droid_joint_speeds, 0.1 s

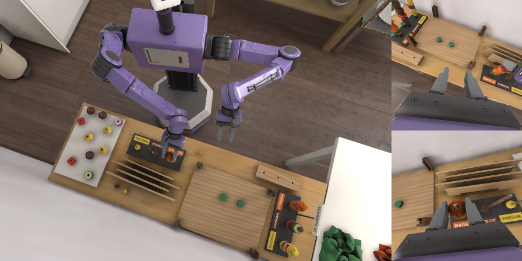R joints 131 -9 55 85 -66 -74 -57, 572 66 161, 66 -14 -74, -22 -98 0, 40. L joints 152 85 53 135 52 92 23, 473 301 249, 67 0 -74, 0 -100 0, 39. Torso joints 699. Base. Camera 701 207 1303, -23 -3 -97, -12 99 0

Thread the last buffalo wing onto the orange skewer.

[0.00, -0.01, 0.01, -0.01, 0.02, -0.02, -0.01, 0.46, 0.00, 0.00, 0.00, 0.00, 0.00, 0.00, 0.00, 0.59, 0.000, 0.000, 0.000, 0.00]
